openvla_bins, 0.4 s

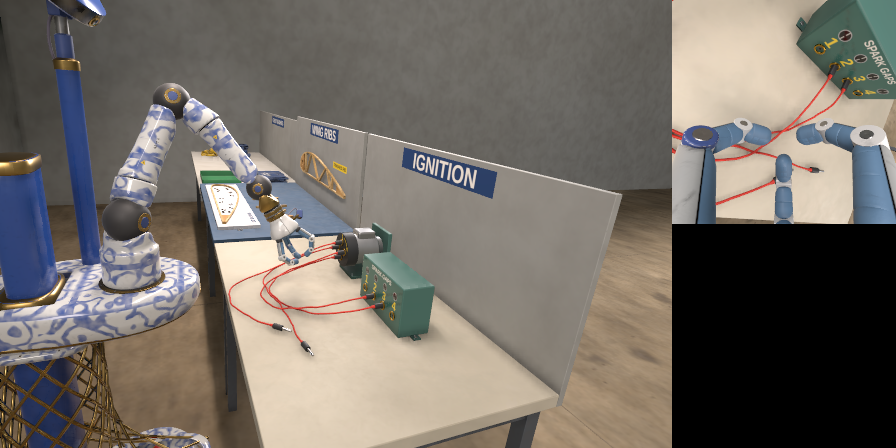R -105 108 1219, 47 85 22, 38 3 -92, 30, tips 0 -23 132, 20 11 132, -20 11 133. Base. Camera 625, 7 -95 -30

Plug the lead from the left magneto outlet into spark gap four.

120 141 81 123 186 136 54 128 128 128 128 128 128 128 128 128 128 128 128
